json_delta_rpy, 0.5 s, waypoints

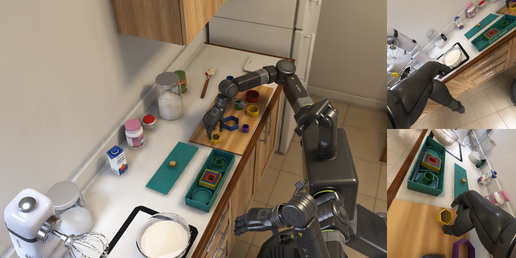R 476 -273 66, 0 0 -100, 66 75 0, 36, tips 15 11 124, 15 82 125, 7 43 74, -10 40 66, -21 39 60. L 302 373 284, 0 0 -100, -94 34 0, 96, tips 15 12 123, 21 -106 124, 4 -106 125, -13 -107 122, -28 -104 102. Base. Camera 372 1023 1331, 11 -72 -69, -99 -10 -6

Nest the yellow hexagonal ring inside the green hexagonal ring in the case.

{"right": {"position": {"x": 0.0, "y": -0.2, "z": -26.1}, "rotation": {"roll": 0.1, "pitch": -0.1, "yaw": 0.5}, "thumb": {"thumb_x": 0.0, "thumb_y": 0.1, "thumb_z": 0.0}, "index": {"index_x": 0.0, "index_y": 0.2, "index_z": 0.0}, "ring": {"ring_x": -0.1, "ring_y": 0.2, "ring_z": -0.5}, "little": {"little_x": 0.3, "little_y": 0.0, "little_z": 0.1}}, "left": {"position": {"x": 0.2, "y": -0.1, "z": 0.0}}, "base": {"forward": 0.1, "left": 0.0, "turn_left": 0.0}}
